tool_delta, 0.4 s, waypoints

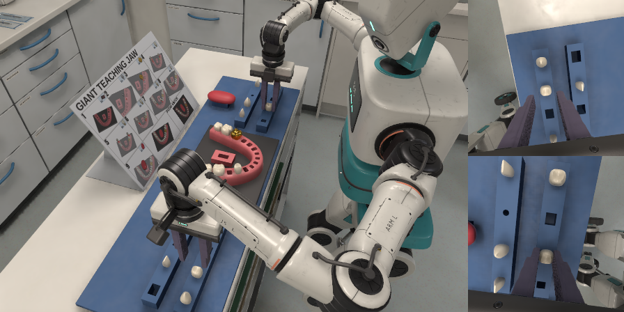R 120 741 986, 0 100 0, 95 0 -32, 22. L -80 681 389, 0 100 0, -95 0 31, 38. Base. Camera 799, 0 70 71, 100 0 0

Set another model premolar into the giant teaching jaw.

R495500449500500497478 L500500500 B500500500
